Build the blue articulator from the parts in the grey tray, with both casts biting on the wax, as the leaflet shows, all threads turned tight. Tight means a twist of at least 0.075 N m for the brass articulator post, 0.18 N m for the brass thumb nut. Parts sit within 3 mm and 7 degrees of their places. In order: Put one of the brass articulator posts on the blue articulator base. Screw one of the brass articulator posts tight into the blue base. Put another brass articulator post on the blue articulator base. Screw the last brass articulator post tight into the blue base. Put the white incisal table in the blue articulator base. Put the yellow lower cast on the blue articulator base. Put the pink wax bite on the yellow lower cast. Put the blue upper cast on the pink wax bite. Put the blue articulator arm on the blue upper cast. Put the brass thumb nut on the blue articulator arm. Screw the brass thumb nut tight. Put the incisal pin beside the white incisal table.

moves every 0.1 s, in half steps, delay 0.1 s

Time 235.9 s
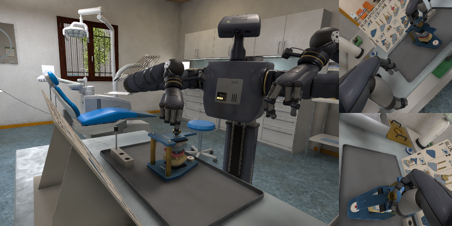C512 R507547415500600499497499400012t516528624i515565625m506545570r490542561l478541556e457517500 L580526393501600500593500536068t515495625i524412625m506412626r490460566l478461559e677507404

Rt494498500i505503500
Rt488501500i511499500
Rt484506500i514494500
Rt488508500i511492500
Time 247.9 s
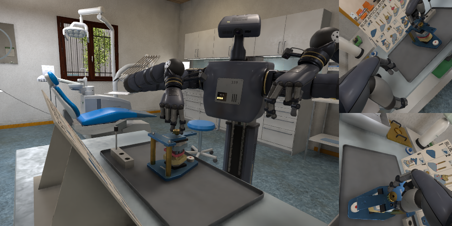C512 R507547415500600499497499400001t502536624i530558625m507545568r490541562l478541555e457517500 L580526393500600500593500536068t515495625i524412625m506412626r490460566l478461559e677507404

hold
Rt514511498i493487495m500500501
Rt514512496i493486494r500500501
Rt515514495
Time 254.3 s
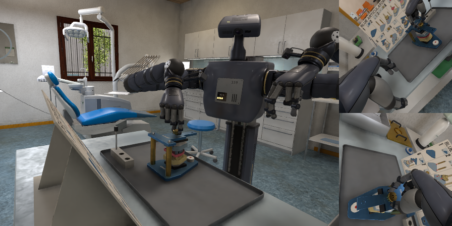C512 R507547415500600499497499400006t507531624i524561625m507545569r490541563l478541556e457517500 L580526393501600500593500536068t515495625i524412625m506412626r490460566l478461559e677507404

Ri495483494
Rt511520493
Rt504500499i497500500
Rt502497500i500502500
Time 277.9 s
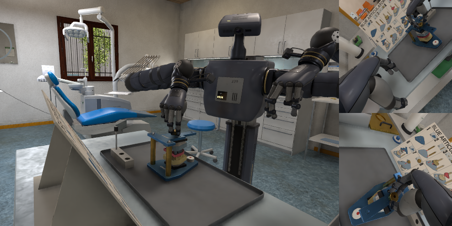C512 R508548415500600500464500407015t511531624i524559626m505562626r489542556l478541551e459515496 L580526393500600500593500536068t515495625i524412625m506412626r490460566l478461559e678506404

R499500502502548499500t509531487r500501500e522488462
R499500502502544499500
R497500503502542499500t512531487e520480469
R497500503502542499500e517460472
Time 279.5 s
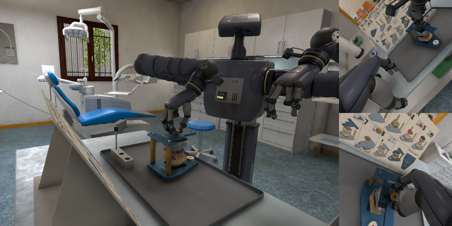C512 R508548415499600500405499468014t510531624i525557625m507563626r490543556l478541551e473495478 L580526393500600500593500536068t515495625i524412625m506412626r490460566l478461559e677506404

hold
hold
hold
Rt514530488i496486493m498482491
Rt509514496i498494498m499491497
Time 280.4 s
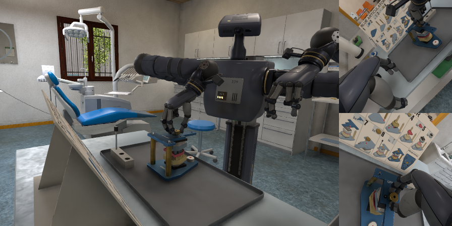C512 R507548414498600499405498468020t510528624i526561625m507565626r490543556l478541551e473495478 L580526393500600500593500536068t515495625i524412625m506412626r490460566l478461559e677506404

Rt502493500i500511500m500509500r500499502l500499501
Rt503493500i500513499m499506499r500498506l501498505
R502500499t503496500i498509500r500499504l500499504
Ri498503500r500497504l501498504
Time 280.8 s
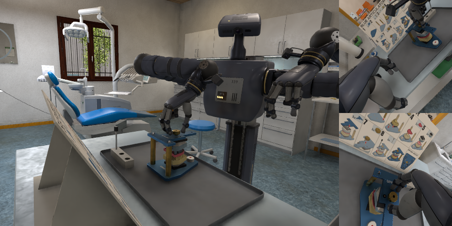C512 R507548415499600500405499468036t513521624i525572625m507572625r490541560l478540554e473495478 L580526393500600500593500536068t515495625i524412625m506412626r490460566l478461559e677506404

Ri499499500r500498504l500499504
R501496502
R501492502501500498500t501502500i500499500m500499500r500501504l500500503e499486504
R499486502r500501502e502474506
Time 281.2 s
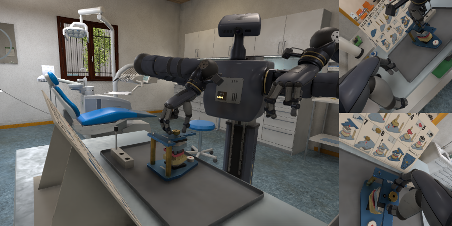C512 R507547415500600500405500468036t515521624i524572625m506573625r490540565l478539558e473494478 L580526393501600500593500536068t515495625i524412625m506412626r490460566l478461559e677506404

R495480504501498498500t501510499i499496500m500496499r500501500l501501500e499470511
R480474508502492499500t500502500i500497500m500497500r500500501l501500501e489466524
R463472515500486500500t500508498i499496499m500496499r500500499l501500499e473468544
R443478526499476498500t500497501i500500501m500501501l501500500e455482566
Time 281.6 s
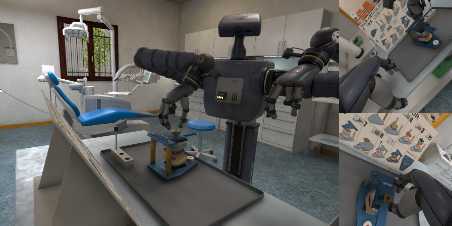C512 R505543416500600501407500464028t515527624i524569625m506569625r490540566l479539559e472489481 L580526393500600500593500536068t515495625i524412625m506412626r490460566l478461559e677506404

R424484533499468498500i500500501m500501501r500500501l500500501
R411488537500464500500m500501501r500500501l500500501
R406492541500462500500
R406498541500460500500
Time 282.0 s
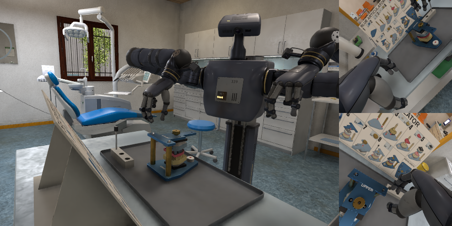C512 R488539423501600501418501443030t515525625i523569626m506570625r490540566l479539560e461487499 L580526393500600500593500536068t515495625i524412625m506412626r490460566l478461559e677506404

R406504541500460500500
R406510541498460501500
R408518540498460501500
R419522535500464500500
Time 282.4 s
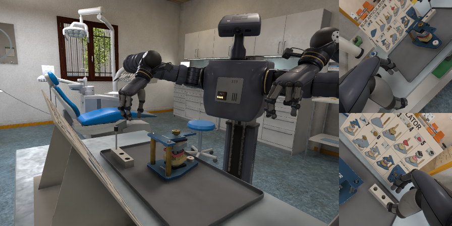C512 R465542433501600501442501419030t515525625i523569626m506569625r490540566l479539560e451496529 L580526393500600500593500536068t515495625i524412625m506412626r490460566l478461559e678506404

R430522530500470500500
R448520522500478500500
R467514514500486500500
R483506507
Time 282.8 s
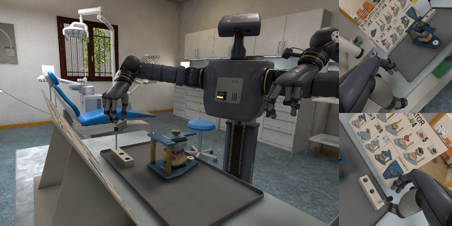C512 R453546438501600501457501410030t515525625i523569626m506569625r490540566l479539560e450501540 L580526393500600500593500536068t515495625i524412625m506412626r490460566l478461559e677506404

hold
hold
R502502499498498501500
R502506499
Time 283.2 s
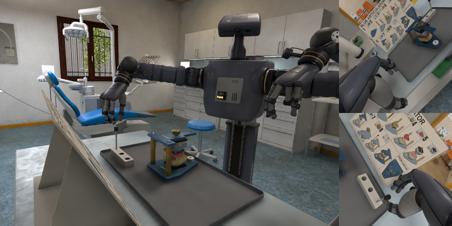C512 R452546438501600501458501409030t515525625i523569626m506569625r490540566l479539560e450501540 L580526393500600500593500536068t515495625i524412625m506412626r490460566l478461559e677506404

R499512498
R499518496
R501522496
R501522498
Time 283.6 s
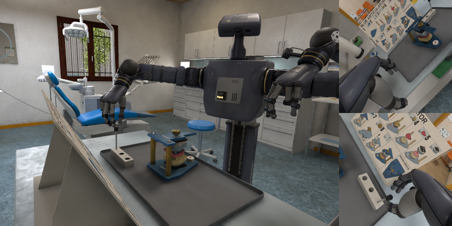C512 R452549438500600500458500409030t515525625i523569626m506569625r490540566l479539560e450502540 L580526393501600500593500536068t515495625i524412625m506412626r490460566l478461559e677506404

R500518500
R500514500
R500510500
R500506500
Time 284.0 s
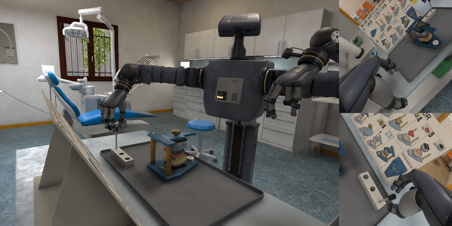C512 R452553437500600500458500409030t515525625i523569626m506569625r490540566l479539560e450504540 L580526393501600500593500536068t515495625i524412625m506412626r490460566l478461559e677506404

hold
hold
Rt500505500i500494500m500495500
Rt500506500i500493500
Rt500506500i500493500m500495500
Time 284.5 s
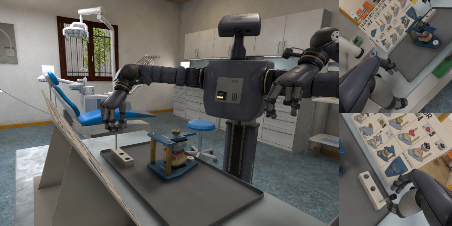C512 R452553437500600500458500409025t515527625i524566626m506567626r490540566l479539560e450504540 L580526393501600500593500536068t515495625i524412625m506412626r490460566l478461559e677506404

Rt500505500i500493500m500494500
Rt500505500i500493500m500495500
Rt500505500i500493500m500494500
Rt500505500i500492499m500494500
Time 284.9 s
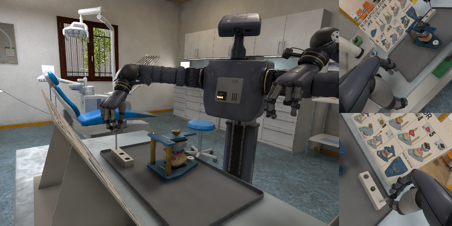C512 R452553437500600500458500409010t515534625i524557626m506560626r490540566l479539560e450504540 L580526393501600500593500536068t515495625i524412625m506412626r490460566l478461559e677506404

Rt500501500m500497500
Rt500506498i499497498m500498498r500500499l500500499
Rt501511496i499497498m500497497r500500497l500500498
Rt501515495i499496498m500496497l501500497
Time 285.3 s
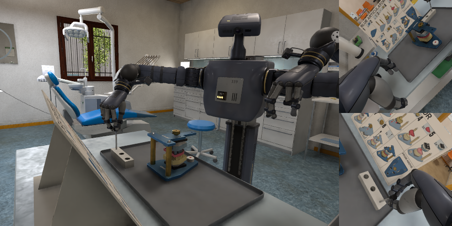C512 R452553437500600500458500409007t515534625i524554625m506559625r490540565l479539559e450504540 L580526393501600500593500536068t515495625i524412625m506412626r490460566l478461559e677506404

Rt501513496m500495498r500500497
Ri498494498m499494497r500500497l501501497
Rt501511497r500500497
Rr500500497l500500498
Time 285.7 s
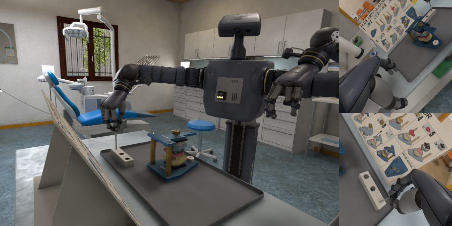C512 R452553437500600500458500409006t515536624i524554626m506559625r490540561l479540555e450504540 L580526393501600500593500536068t515495625i524412625m506412626r490460566l478461559e677506404

Rr500500497l500500498
R500494500501500502500e501488502
R500488500t502511496r500501497l500501498
R502476499
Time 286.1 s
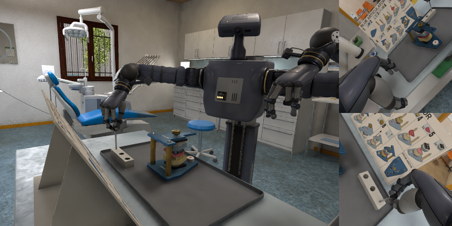C512 R452552437500600500458500409006t515536624i524554626m506559625r490540558l479540553e450503540 L580526393501600500593500536068t515495625i524412625m506412626r490460566l478461559e677507404

R502468499
R502460499r500501499l500501499
R508452500
R520444496
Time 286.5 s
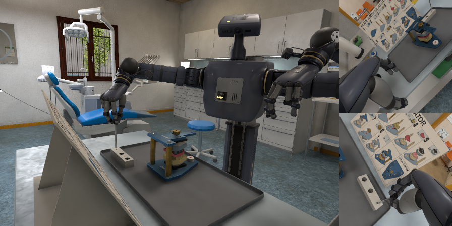C512 R452545437500600500458500409006t515536624i524554626m506559625r490541557l478541552e450501539 L580526393501600500593500536068t515495625i524412625m506412626r490460566l478461559e677506404

R536438493m500494498r499501499l500501499
R553430490
R567426488
R577430485e508454464
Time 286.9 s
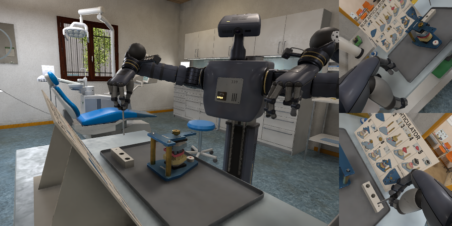C512 R463529435500600500458500409006t515536624i524554626m506559625r490542556l478542551e451494534 L580526393501600500593500536068t515495625i524412625m506412626r490460566l478461559e677506404

R583442483e511452459
R591458483
R599474481
R602488480
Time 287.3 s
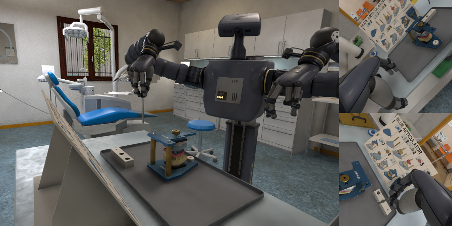C512 R483519432499600500458500409006t515536624i524554626m506559625r489542556l478542551e454485524 L580526393501600500593500536068t515495625i524412625m506412626r490460566l478461559e677506404

R606498478
R609500480e531466428
R607500480e537464428
R597500481e538470432
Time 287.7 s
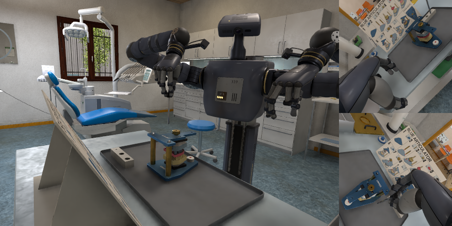C512 R504519428499600500458500409006t515536624i524554626m506559625r489542556l478542551e458479512 L580526393501600500593500536068t515495625i524412625m506412626r490460566l478461559e677506404

R583500483e536476439
R557500489
R536500493
R516500499
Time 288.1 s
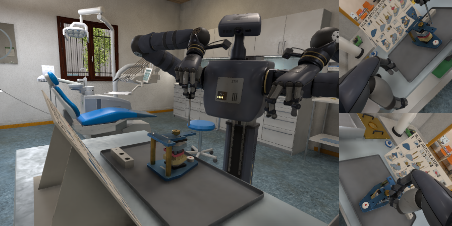C512 R520519424499600500458500409006t515536624i524554626m506559625r489542556l478542551e467474498 L580526393500600500593500536068t515495625i524412625m506412626r490460566l478461559e677506404

hold
hold
hold
hold
R499500498
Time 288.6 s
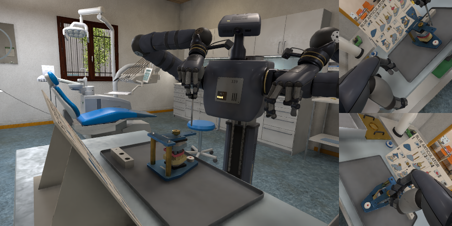C512 R521519425500600500458500409006t515536624i524554626m506559625r489542556l478542551e467474497 L580526393501600500593500536068t515495625i524412625m506412626r490460566l478461559e677506404

R499502498499500498500
R499506498
R499508498
R501510498
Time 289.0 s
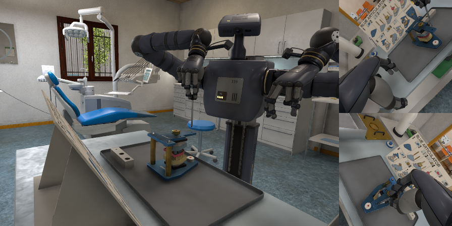C512 R521520424500600500458500409006t515536624i524554626m506559625r489542556l478542551e467474497 L580526393500600500593500536068t515495625i524412625m506412626r490460566l478461559e677506404

R501510498
R501510498
R499510498
R500512500
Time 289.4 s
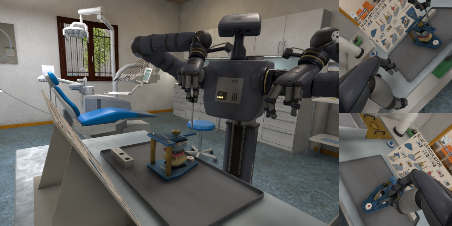C512 R521522423500600500458500409006t515536624i524554626m506559625r489542556l478542551e467475496 L580526393500600500593500536068t515495625i524412625m506412626r490460566l478461559e677506404

R500512500
R500510500
R500510500
R500510500
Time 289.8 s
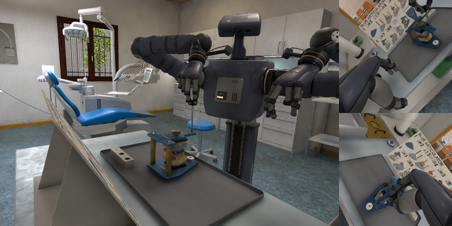C512 R521525423500600500458500409006t515536624i524554626m506559625r489542556l478542551e467476496 L580526393500600500593500536068t515495625i524412625m506412626r490460566l478461559e677506404

R500508500
R500506500
R500504500
hold
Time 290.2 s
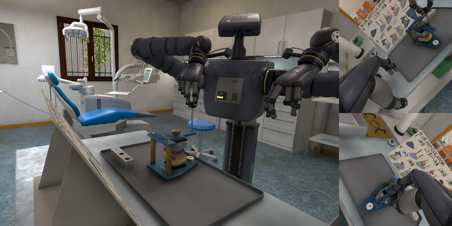C512 R521526423500600500458500409006t515536624i524554626m506559625r489542556l478542551e466477495 L580526393501600500593500536068t515495625i524412625m506412626r490460566l478461559e677506404

hold
R501500502
R501502502498500501500
R501506502
R499510504496500501500
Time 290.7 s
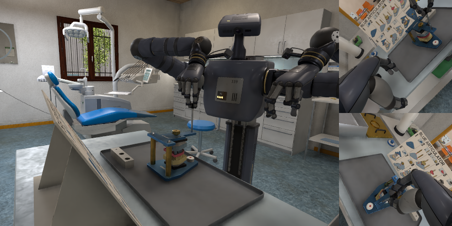C512 R521527423500600499458499409006t515536624i524554626m506559625r489542556l478542551e466478495 L580526393500600500593500536068t515495625i524412625m506412626r490460566l478461559e677506404

R500516506496500501500
R500524506496500501500
R499530504496500499500
R501536504e496512499
